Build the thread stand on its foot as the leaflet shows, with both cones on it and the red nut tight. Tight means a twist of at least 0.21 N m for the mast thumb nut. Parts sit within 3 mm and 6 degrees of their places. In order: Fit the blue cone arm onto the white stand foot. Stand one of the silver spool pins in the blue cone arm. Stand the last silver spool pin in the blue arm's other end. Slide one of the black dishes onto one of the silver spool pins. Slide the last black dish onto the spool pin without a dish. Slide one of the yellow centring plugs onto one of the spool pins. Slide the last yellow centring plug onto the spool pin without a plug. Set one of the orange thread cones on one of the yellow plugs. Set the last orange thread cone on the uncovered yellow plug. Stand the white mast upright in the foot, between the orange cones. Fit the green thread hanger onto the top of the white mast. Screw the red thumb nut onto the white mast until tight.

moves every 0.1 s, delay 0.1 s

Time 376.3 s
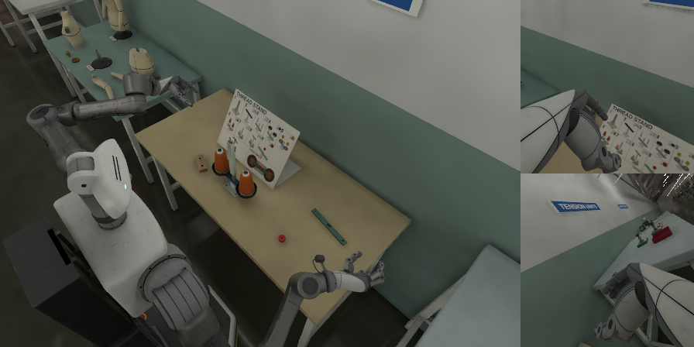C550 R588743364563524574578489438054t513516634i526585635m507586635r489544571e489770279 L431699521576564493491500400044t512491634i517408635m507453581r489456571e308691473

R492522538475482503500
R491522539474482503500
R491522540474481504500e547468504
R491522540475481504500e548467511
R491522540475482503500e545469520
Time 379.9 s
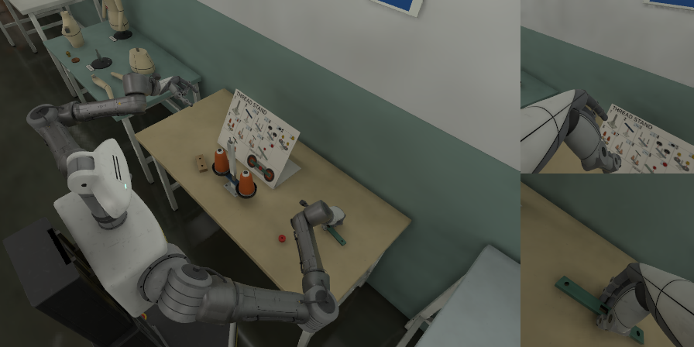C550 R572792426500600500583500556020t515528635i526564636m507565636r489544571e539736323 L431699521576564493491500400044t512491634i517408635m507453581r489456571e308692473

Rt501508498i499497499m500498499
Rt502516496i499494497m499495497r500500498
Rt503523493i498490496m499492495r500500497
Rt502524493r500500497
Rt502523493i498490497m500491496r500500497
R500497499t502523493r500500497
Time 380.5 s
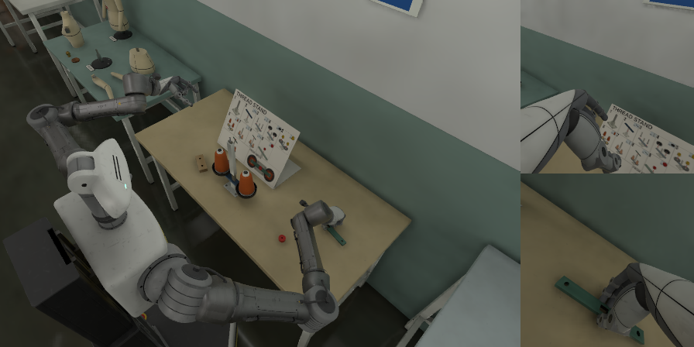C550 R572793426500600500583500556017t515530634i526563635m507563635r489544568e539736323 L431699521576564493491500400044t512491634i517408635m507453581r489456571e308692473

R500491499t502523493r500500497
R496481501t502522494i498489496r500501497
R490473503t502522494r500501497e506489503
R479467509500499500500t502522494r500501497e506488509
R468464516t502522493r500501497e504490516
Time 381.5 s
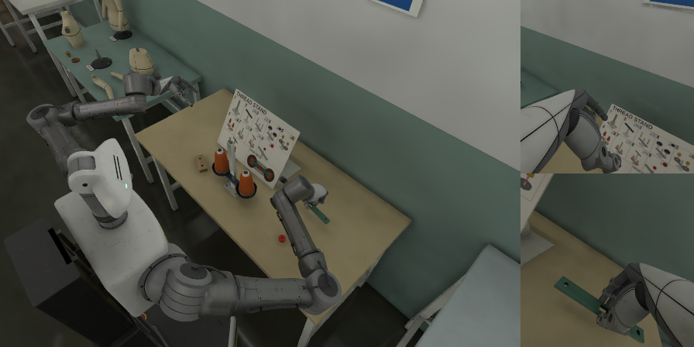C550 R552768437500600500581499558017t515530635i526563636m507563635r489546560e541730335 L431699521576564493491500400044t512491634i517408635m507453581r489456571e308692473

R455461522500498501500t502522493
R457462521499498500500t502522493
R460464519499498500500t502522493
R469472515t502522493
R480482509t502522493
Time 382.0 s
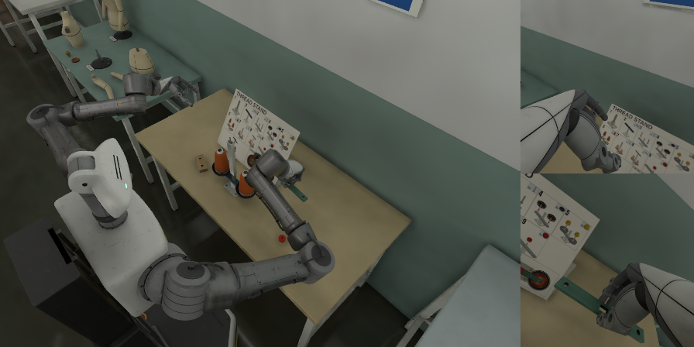C550 R529748449501600500579499561017t515531635i526563636m507563635r489546560e538723355 L431699521576564493491500400044t512491634i517408635m507453581r489456571e308692473

R491491503t502522493
Rt502522493
R500499499501499500500t502522493
R500499499t502522493
Rt502522493
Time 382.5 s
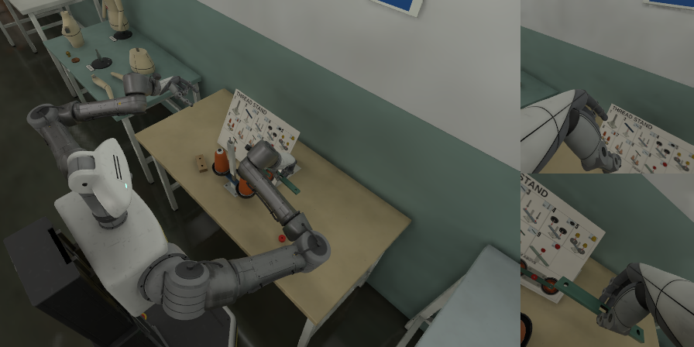C550 R521742453500600500578500562017t515531635i526563636m507563635r489546560e536721360 L432699521576564493491500400044t512491634i517408635m507453581r489456571e308691473

Rt502522493
R500496498t502522493e501495501 L499496498
R500492498t502522493e501490501 L500492498e501492501
R500487498t502522493e500486501 L500487498e501486501
R500482499t502522493e499483501 L500482498e501482501
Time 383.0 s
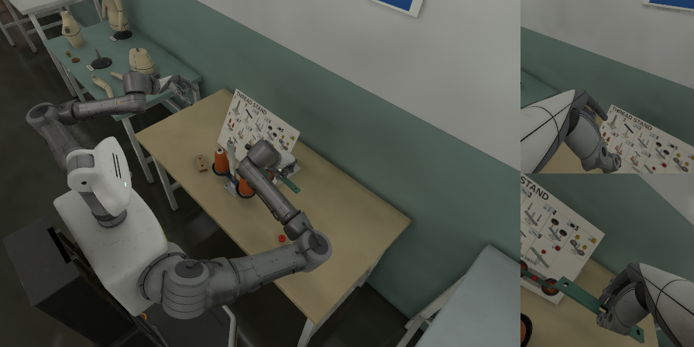C550 R521740452500600500578499562017t515531635i526563636m507563635r489546560e537719360 L431698521576564493491500400044t512491634i517408635m507453581r489456571e308690473

R500478499t502522493e499479502 L499478498e501479501
R500475499t502522493e500477502 L499475498e501476501
R500473498t501522493e500476503 L500473498e502475502
R500475498t501522493e500478502 L500475499e502476502
R500478498t501522493e499480502 L500478499e501478501
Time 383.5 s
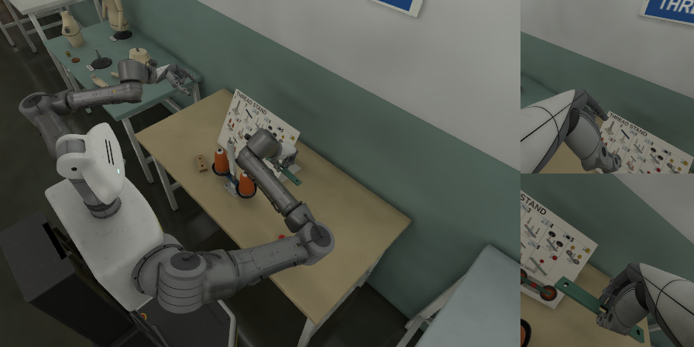C550 R521727453500600501578499562017t515531635i526563636m507563635r489546560e537708360 L431684521576564493491500400044t512491634i517408635m507453581r489456571e308679473

R500479499t501522493e499480502 L499479498e501479501
R500480499t501522493e499480501 L499479498e501479501
R500479498t501522493e499479501 L500479498e501478501
R500478498t501522493e499478501 L500478498e501477501
R500477498t501522493e500477502 L500476498e501476501
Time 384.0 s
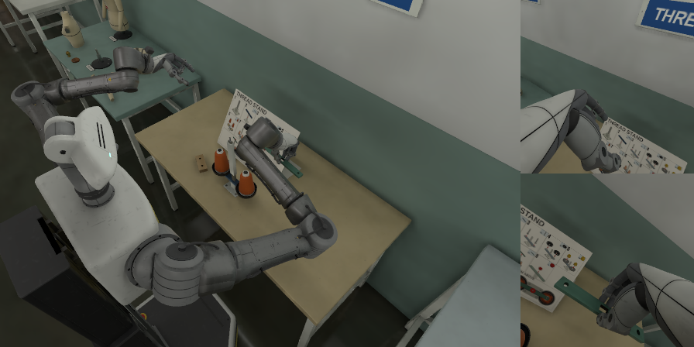C550 R521716453500600500578499562017t515531635i526563636m507563635r489546560e537697360 L431673521576564493491500400044t512491634i517408635m507453581r489456571e308668473

R500479498t501522493e500479502 L499478498e501478501
R500480499t501522493e499481502 L499480498e501480501
R499480499t501522493e499481502 L500480498e501480501
R499481498t501522493e499481501 L500481498e501480501
R500479498t501522493e499480501 L500479498e501479501
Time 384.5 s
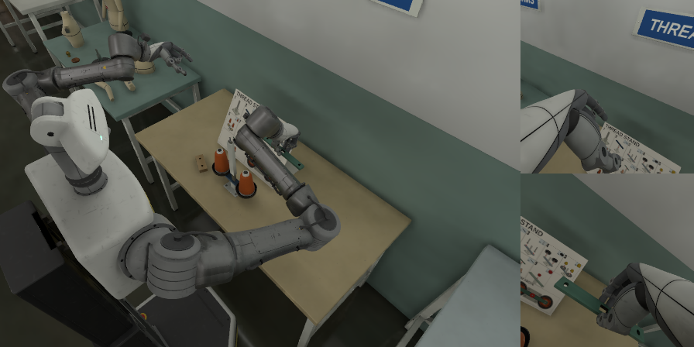C550 R521705453500600500578499562017t515531635i526563636m507563635r489546560e537686360 L431662521576564493491500400044t512491634i517408635m507453581r489456571e308657473

R500478498t501522493e499479501 L500478498e501478501
R500477498t501522493e500478502 L499477498e501477501
R500479498t501522493e500480502 L499479498e501479501
R500481498t501522493e499482502 L500481498e501480501
R500482499t501522493e499482501 L500481498e501480501
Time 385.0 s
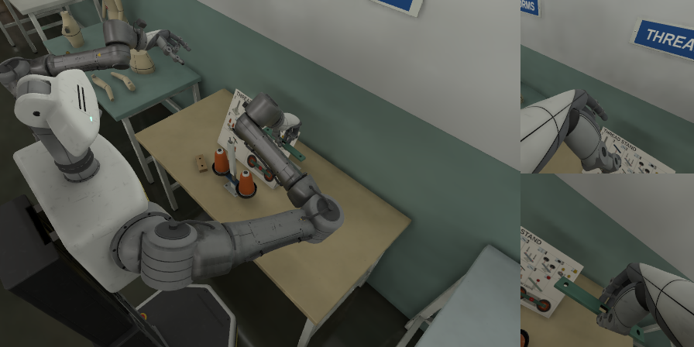C550 R521695452500600500578499562017t515531635i526563636m507563635r489546560e537675360 L431652521576564493491500400044t512491634i517408635m507453581r489456571e308646473

R500480499t501522493e499480502 L500480498e501480501
R500479498t501522493e499479502 L499479498e501479501
R500479498t501522493e499479501 L499479498e501479501
R500482498t501522493e499480500 L500482498e501479501
R499487498t501522493e499485500 L500487497e501484501
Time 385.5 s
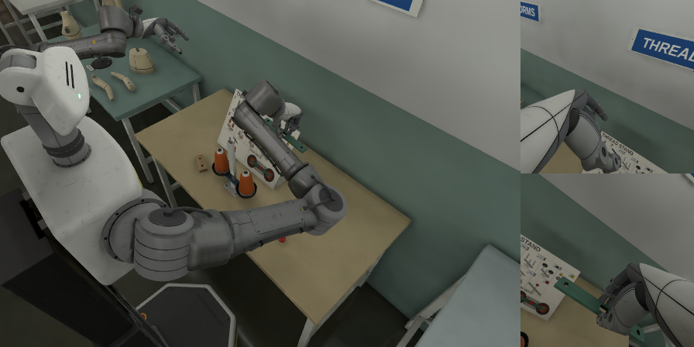C550 R521684453500600500578499562017t515531635i526563636m507563635r489546560e537665360 L431641521576564493491500400044t512491634i517408635m507453581r489456571e308636473

R500492498t501522493e499491501 L500491498e501490501
Rt501522493
Rt501522493
Rt501522493
Rt501522493 L499498497
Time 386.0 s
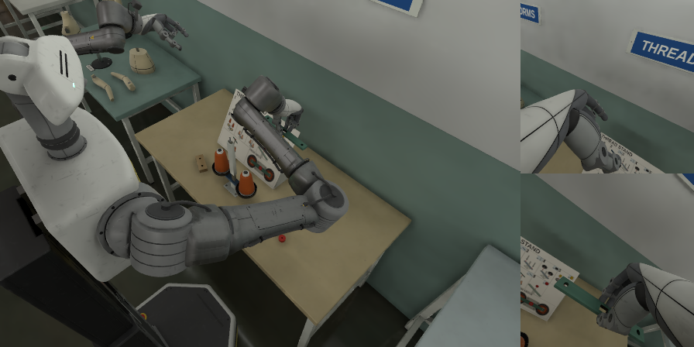C550 R521682453500600500578499562017t515531635i526563636m507563635r489546560e537661359 L432639521576564493491500400044t512491634i517408635m507453581r489456571e308631473

Rt501522493
R498499499t501522493
R494500502t501522493
R487503506499500500500t501522493
R475508512499499500500t501522493
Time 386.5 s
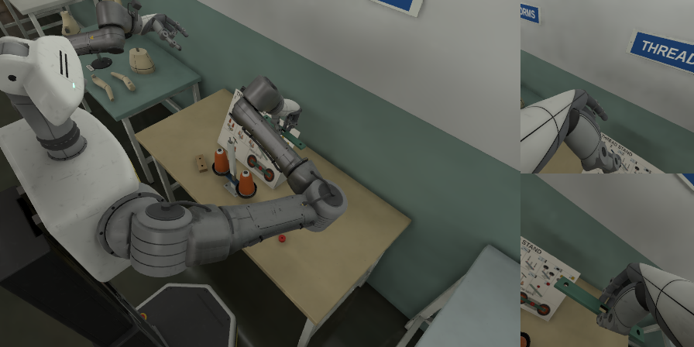C550 R519682454500600500578500562017t515531635i526563636m507563635r489546560e536661360 L431639521576564493491500400044t512491634i517408635m507453581r489456571e308632472

R464514517t501522493
R458519520500498500500t501522493
R455521521t501522493e475509527
R455522521501498500500t501522493e474508526
R455522521501498500500t501522493e474504526
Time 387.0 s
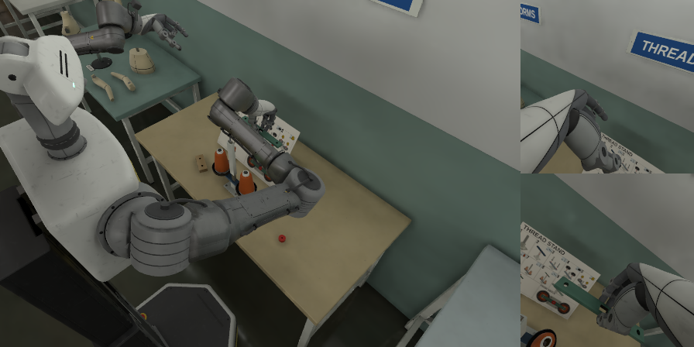C550 R499692465500600499577500564017t515531635i526563636m507563635r489546560e525665373 L431639521576564493491500400044t512491634i517408635m507453581r489456571e308632472

R455522521501498501500t501522493m499490495e479491528
R456520520501498501500t501522493e481482529
R459520519500498500500t501522493e476490526
R463517517t501522493e472499522
R473512512501499501500t501522493
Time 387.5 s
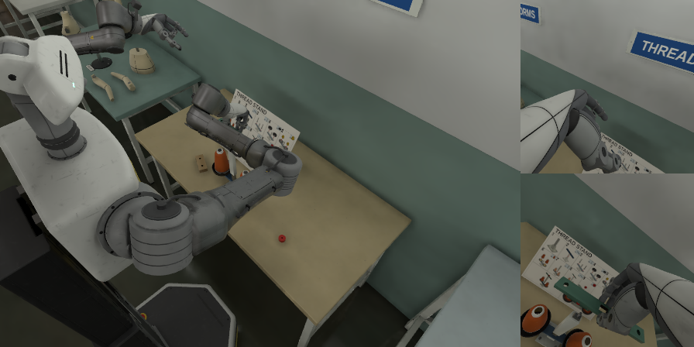C550 R475704477500600499574500567017t515530635i526563636m507563635r489546560e513662388 L431639521576564493491500400044t512491634i517408635m507453581r489456571e308631473

R484507506t501522493
R493502501t501522493
R499499499t501522493
Rt501522493
Rt501522493
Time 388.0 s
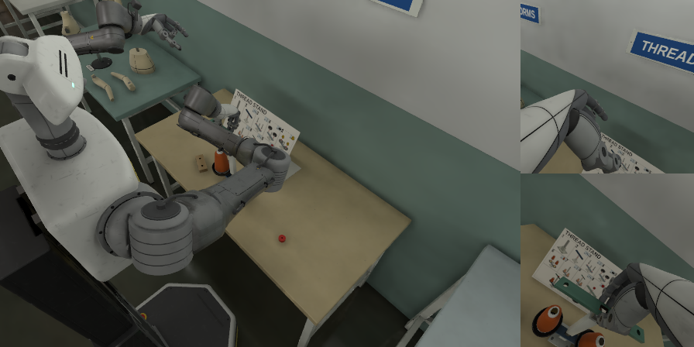C550 R469707480500600500574500567017t515530635i526563636m507563635r489546560e506663392 L431639521576564493491500400044t512491634i517408635m507453581r489456571e308631473

Rt501522493
Rt501522493
Rt501522493
Rt501522493
R500499498t501522493
Rt501522493i498490496
R500499498t501522493
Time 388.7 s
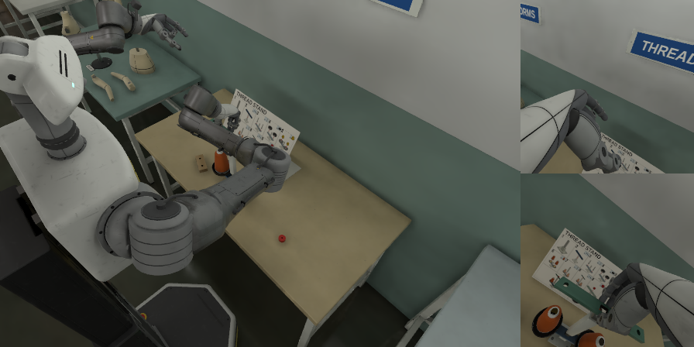C550 R469707480500600500574500567017t515530635i526563636m507563635r489546560e506663392 L431639521576564493491500400044t512491634i517408635m507453581r489456571e308631473

Rt501522493
Rt501522493
Rt501522493
Rt501521493
Rt501521493
R500499498t501522493
R501500497t501522494
R502502497t501522494
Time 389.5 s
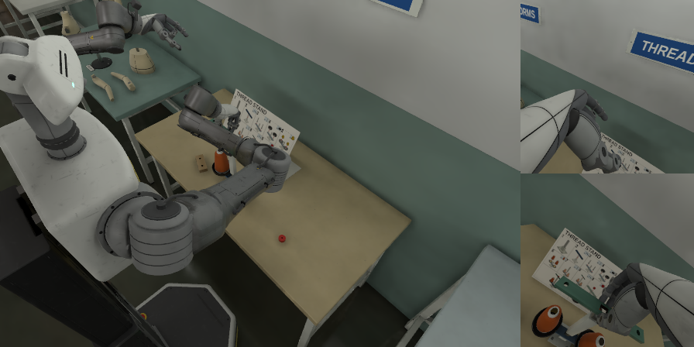C550 R469708480500600500574500567017t515530634i526563635m507563635r489546560e506663392 L431639521576564493491500400044t512491634i517408635m507453581r489456571e308631473

R502503497t501522494
R502503497t501522494
R502503497500501500500t501522493
R502503497t501522493
R502503497t501522493
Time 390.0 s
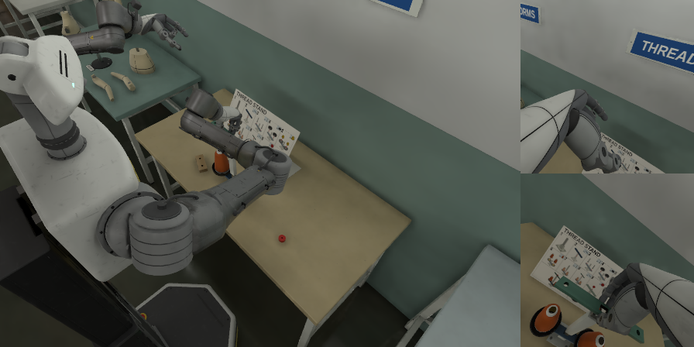C550 R471710479500600500574500567017t515530635i526563635m507563635r489546560e507665391 L431639521576564493491500400044t512491634i517408635m507453581r489456571e308631473

R502502498t501522493
R501502498t501522493
R500502498t501522494
R499502499t501522494
R499502499t500522493
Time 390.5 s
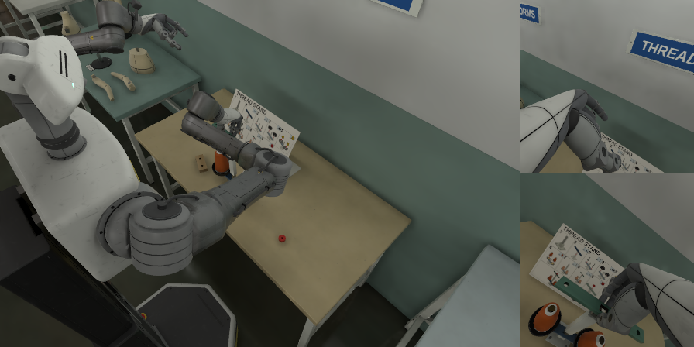C550 R471712479500600500574500567017t515530635i526563635m507563635r489546560e507666390 L431639521576564493491500400044t512491634i517408635m507453581r489456571e308631473

R500502498t501522493
R500502498t501522493
R500503498t500522493
R500504498t500522493
R500504498t500522493
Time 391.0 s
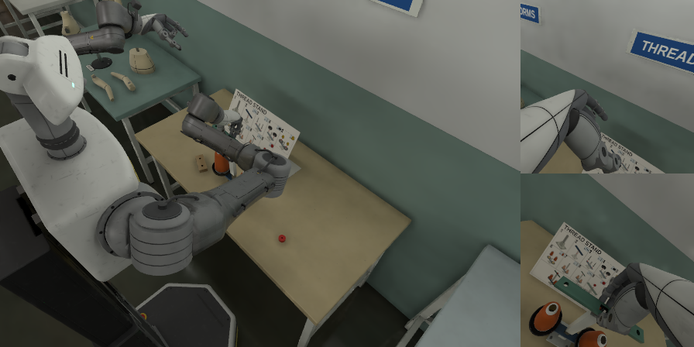C550 R471714479500600500574500567017t515531635i526563635m507563635r489546560e506667390 L431639521576564493491500400044t512491634i517408635m507453581r489456571e308631473

R500504498t500522493
R500503498t500522493
R500502498t500522493
R500502499t500522493
R500502499t500522493
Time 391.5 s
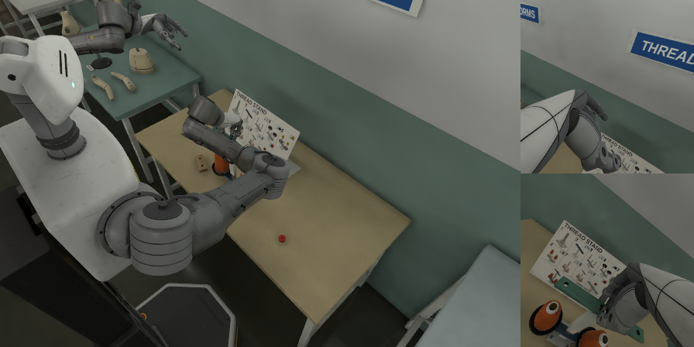C550 R471716479500600500574500567017t515531635i526563635m507563635r489546560e506668389 L431639521576564493491500400044t512491634i517408635m507453581r489456571e308631473

R500502498t500522493i498490497
R500502498t500522493
R500502498t500522493
R500502498t500521493
R500501498t500521493
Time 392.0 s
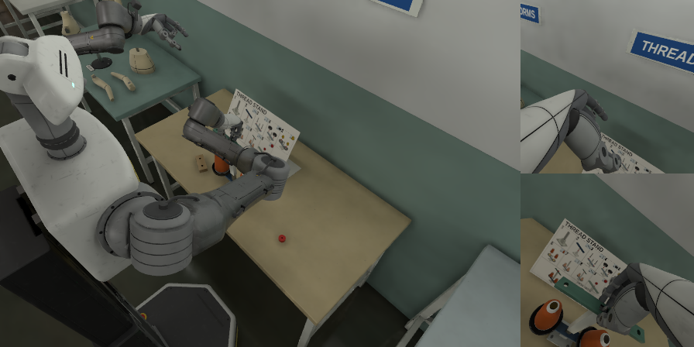C550 R471718479500600500574500567017t515531635i526563636m507564635r489546560e506669389 L431639521576564493491500400044t512491634i517408635m507453581r489456571e308631473

R500500499t500521493
Rt500521493
R500499498t500521493
Rt500521493
R500499498t500521493
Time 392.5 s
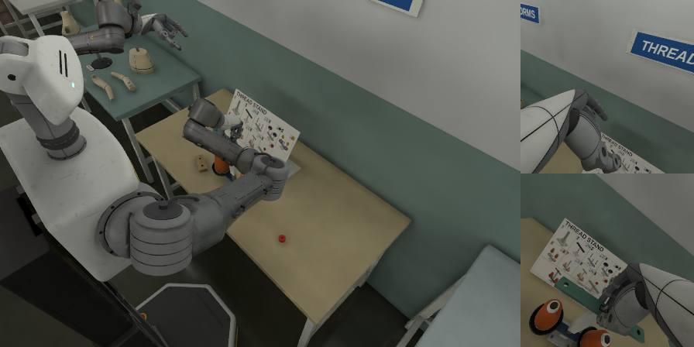C550 R471719479500600500574500567017t515531634i526563636m507564635r489546560e505669389 L431639521576564493491500400044t512491634i517408635m507453581r489456571e308631473

Rt500521494
Rt500521494
Rt500521494
Rt500520494i498491496m499491496
Rt500509498i499496499m499496499
Rt500500499i500501500m500501500
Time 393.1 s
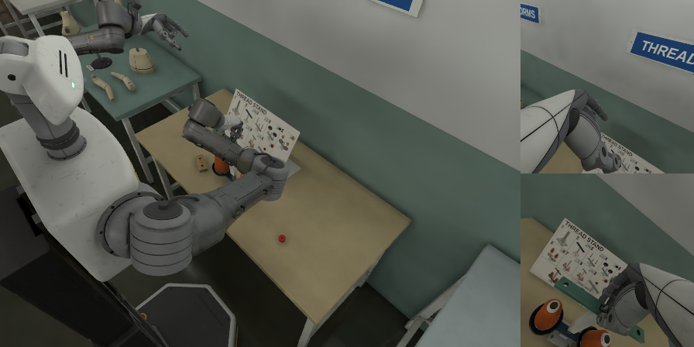C550 R471719479500600500574500567017t515530634i526563636m507563635r489546560e505669389 L431639521576564493491500400044t512491634i517408635m507453581r489456571e308631473

Rt500499500
Ri500501500
Rt500499500i500501500m500501500
Rt500499500i500502500m500502500
Rt499496500i500506500m500507500r500499502
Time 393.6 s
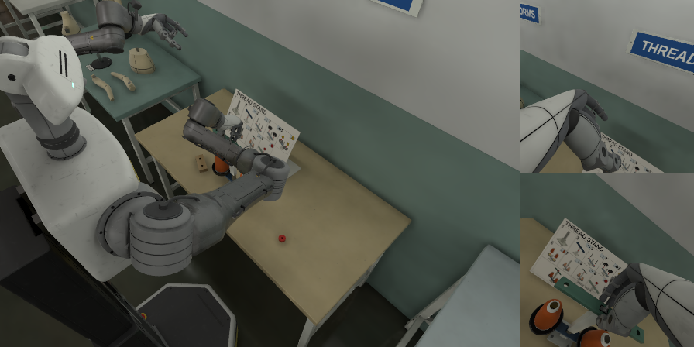C550 R471719479500600500574500567021t515528634i526565636m507565635r489546560e505669389 L431639521576564493491500400044t512491634i517408635m507453581r489456571e308631473

Rt499494500i500511500m500510500r500499505
Rt499495500m500509500r500497507
Rt500499500r500498507
Rr500499506
Rt500502500
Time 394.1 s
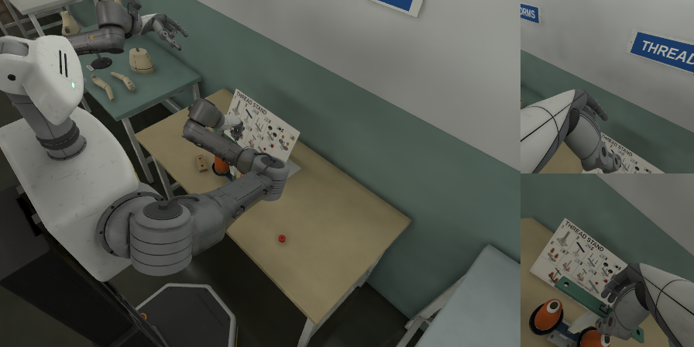C550 R471719479500600500574500567038t514522634i526576636m507576635r489543567e505669389 L431639521576564493491500400044t512491634i517408635m507453581r489456571e308631473

Rr500500502
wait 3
Lt499503501i501496501m499500507
Lt498509501i504488501m498491529
Lt498515500i506483500m499463549
Lt498516498i507485498m500448544
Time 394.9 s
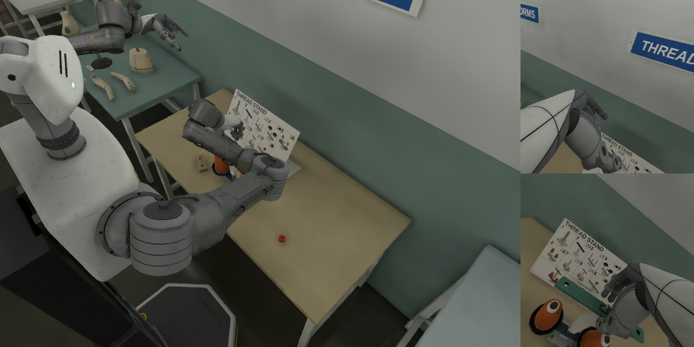C550 R471719479500600500574500567036t514524634i526576636m507577635r489543571e505669389 L431639521576564493491500400047t511492635i517405636m506454585r489456571e308631473

Lm502451523
Lm502469505
Lm501482501
Li501496499
Lm500496500
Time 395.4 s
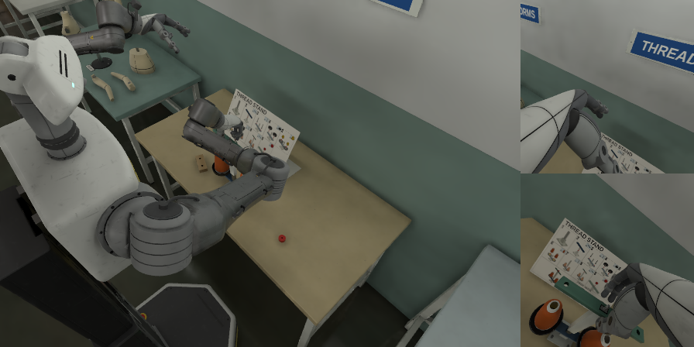C550 R471719479500600500574500567036t514524634i526576636m507577635r489543571e505669389 L431639521576564493491500400102t509510633i525392636m507392635r489456571e308631473

R500498498 L501501497t501495501i501498500m500504500
R500494498 L505508494501501502500t501492501i500504500m500508500
R501487498e502491504 L510518490502502504500t502489501i500508500m500510500
R502479498 L518530485502504506500t502489500i500509500m500511500
R507472495501501501500 L524541480503505508500t502490500i500510500m500511500
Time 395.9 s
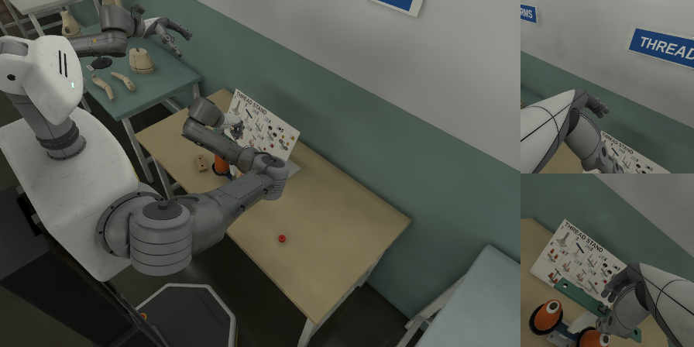C550 R471716479500600500575500567036t514524634i526576636m507577635r489543571e506668389 L433643519574567493490501401092t510502634i525394636m507395636r489456571e309631474

R518468490503503502500 L527547477503505510500t502491500i500510500m500511500
R530465485505505502500e529485486 L528549477503505510500t501496500i500511500m500505500
R539463480507506503500e540476479 L529549476504506510500t501496500i500504500m500505500
R544462476508507503500e541479472 L528550476504506510500t501497500i500504500
R545462475508507503500e536487468 L528550476503506510500t500497500i500501500
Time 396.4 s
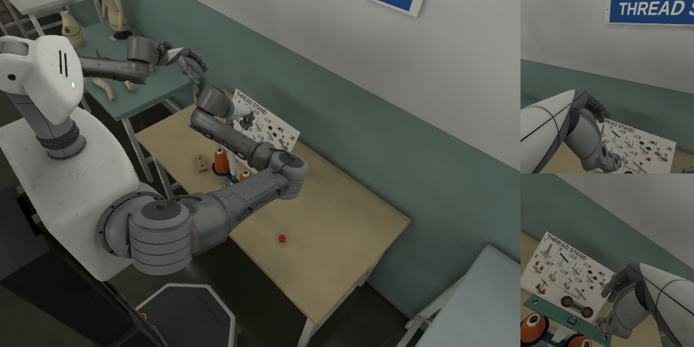C550 R483699473497600508579498562036t514524634i526577636m507577635r489543571e519660383 L447669508561579491480504402066t512490634i525409636m507408636r489456571e323641483

R545464473508507503500e532492465 L527549476503505510500t500501500i500499500
R544466469508507503500e530495461 L526548477503505509500t500499500i500501500m500501500
R543470465508507503500e529496456 L524543480503505508500t500492500i500504500m500505499r500500498
R542473460508507503500e527497452 L518531484502504507500t500499500i500501500m500500499r500501500
R541475456508507503500e524497448 L511518489501502504500m500499500
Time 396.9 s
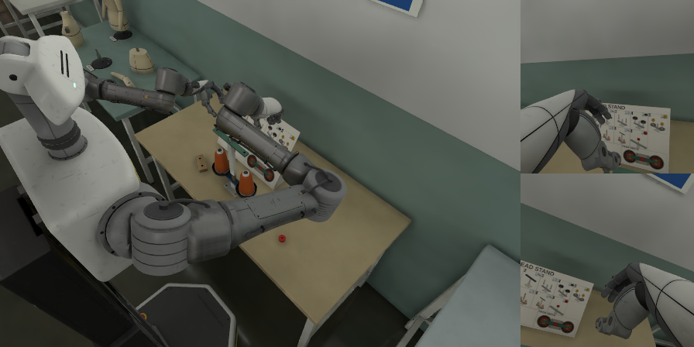C550 R507681459493597524586494550036t514524634i526577636m507577635r489543571e537656362 L461696497545589490469505405059t512487634i525411636m507412635r489456571e342664486

R540476454508507503500e521497445 L504508494501501502500i500499500r500500501
R540476455507506503500e518496443
R540476456507506503500e515494441
R541476456508507503500
R541476455508507503500e504499443
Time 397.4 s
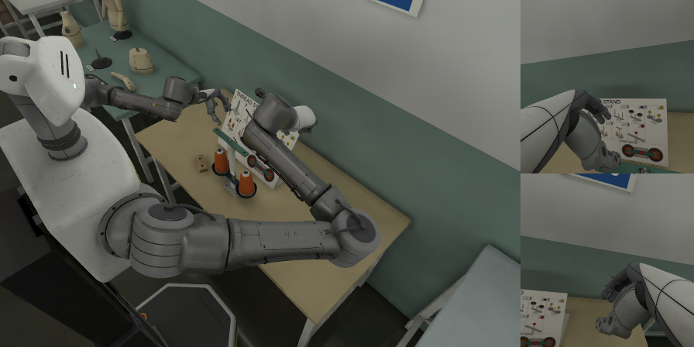C550 R529667436491591540592492538036t514524634i526577636m507577635r489543571e548653331 L464701494541591491467505406061t512488634i525411636m507411635r489457571e346668486

R541476455508507503500
R540476455508507503500
R540476455508507503500 L499499499
R538476455508507503500
R536477454508507503500e488482443
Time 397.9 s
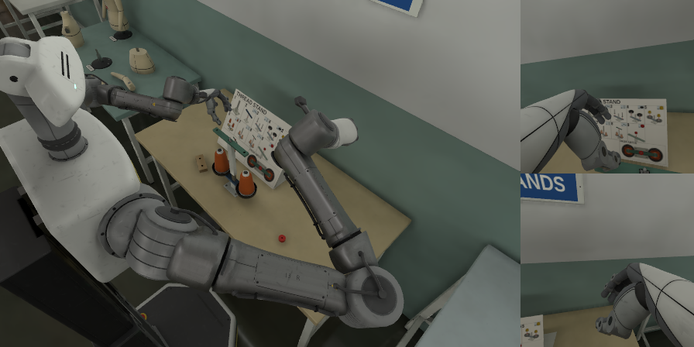C550 R549655415492584553596493526036t514524634i526577636m507577635r489543571e548650299 L464701494541591491467505406061t512488634i525411636m507411635r489456571e346668486

R532480450508507503500
R527482447508507503500
R523484444508507503500
R520485443509507503500
R519485445508507503500
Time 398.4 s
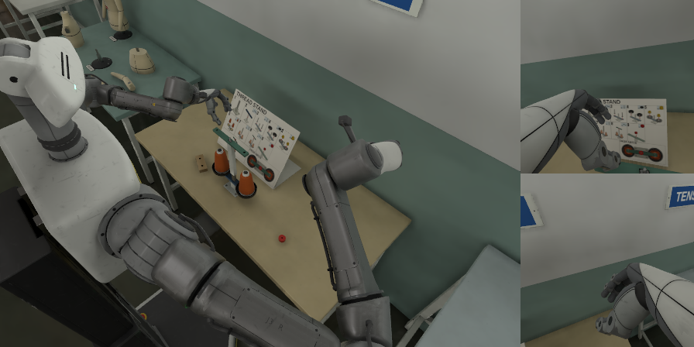C550 R569643386494574567599497512036t514524634i526577636m507577635r489543571e537639265 L464701494541591491467505406061t512488634i525411636m507411635r489456571e346668486

R517487451507507502500
R513491464505506502500
R508495478503504502500
R503498490
R500499497
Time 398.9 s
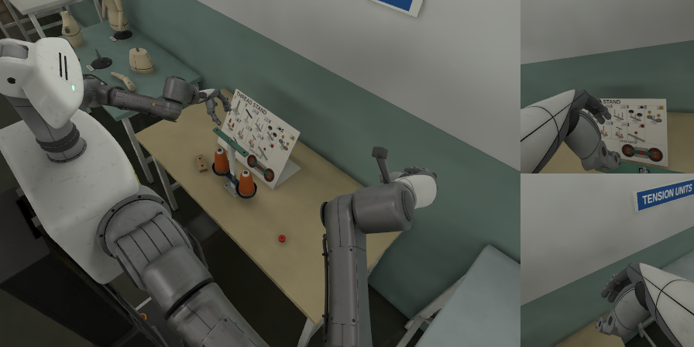C550 R577637365498565576600500502036t514524634i526577636m507577635r489543571e523641248 L464701494541591491467505406061t512488634i525411636m507411635r489456571e347668486

R498499499500500499500
R498499499
hold
hold
hold
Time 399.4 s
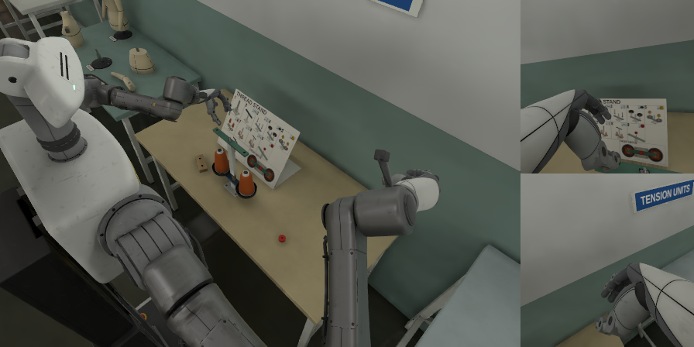C550 R577637363499565576600500501036t514524634i526577636m507577635r489543571e522642248 L464701494541591491467506406061t512488634i525411636m507411635r489456571e347668486

R498499501 L498500501
R497499502 L498500502
hold
hold
hold
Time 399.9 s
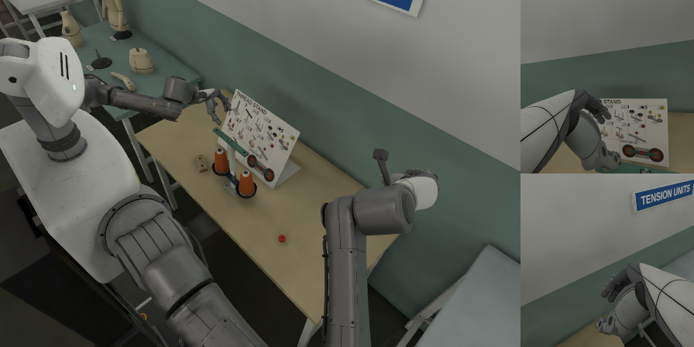C550 R577637364499565576600500501036t514524634i526577636m507577635r489543571e523642248 L464701495541591491467505406061t512488634i525411636m507411635r489456571e346668486

B500500499
B497499490
B492499475
B486498458
R497498495501500500500 B482498445
B479497437
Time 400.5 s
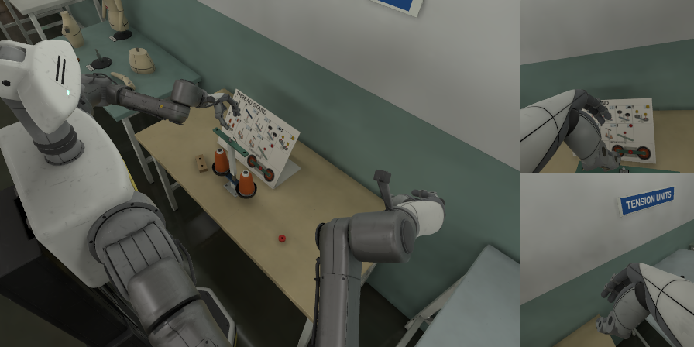C550 R575637345506565576600500492036t514524634i526577636m507577635r489543571e513642237 L475702486540591487459505409061t512488634i525411636m507411635r489456571e354668487

B478497433
B479497433
B481497438
B484498448
B488498462
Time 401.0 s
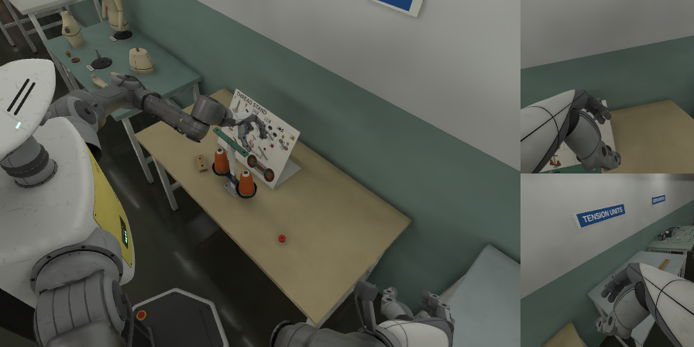C550 R562637294524564573595500469036t514524634i526577636m507577635r489543571e476642205 L498701455536591478438506422061t512488634i525411636m507411635r489456571e382668486

B493499478
hold
hold
hold
hold
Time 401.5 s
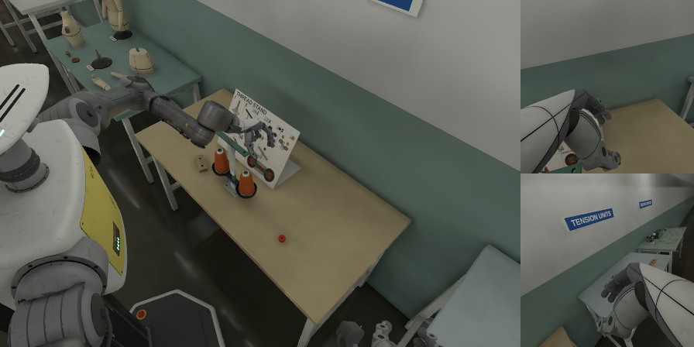C550 R557637284528564571593500463036t514524634i526577636m507577635r489543571e463642198 L502701448535591476434505425061t512488634i525411636m507411635r489456571e390668484

hold
hold
hold
hold
hold
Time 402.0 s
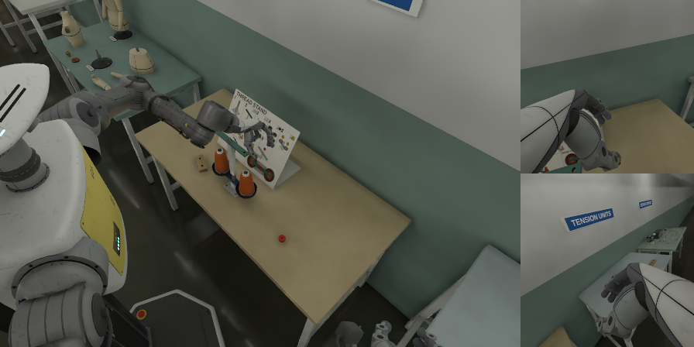C550 R557637284528565571593500463036t514524634i526577636m507577635r489543571e463642197 L502701448535591476434506425061t512488634i525411636m507411635r489456571e390668484

L499505499
L500513495501500501500
L503526489503501503500
L507538483504502505500
L511546480504503506500e522525483
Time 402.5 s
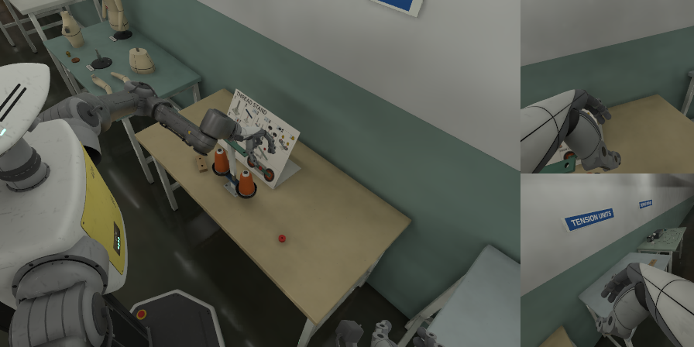C550 R557637284528565571593500463036t514524634i526577636m507577635r489543571e463642198 L503710445531592478433505426061t512488634i525411636m507411635r489456571e392672482

L513549478505504506500e524525481
L513550477505504505500e524526478
L512550476505504505500e524525476
L512549476505504506500e524523475
L512550477505504506500e524522474
